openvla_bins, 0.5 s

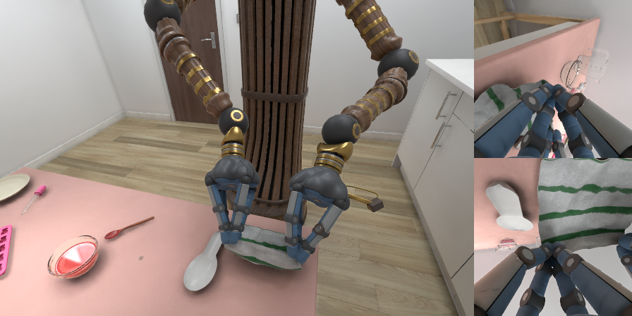R -13 169 501, -1 93 -36, 51 -31 -80, 0, tips 0 -10 182, 10 -1 184, -2 10 183, -11 0 184. L 125 186 457, -41 88 -24, 46 -3 -89, 0, tips 0 10 183, 11 1 184, 0 -7 182, -11 1 181. Camera 1309, -7 -82 -56

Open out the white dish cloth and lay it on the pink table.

128 128 128 128 128 128 0 128 128 128 128 128 128 128 128 128 128 128 128 128 129 128 128 128 128 0 128 128 128 128 128 128 128 128 128 128 128 128
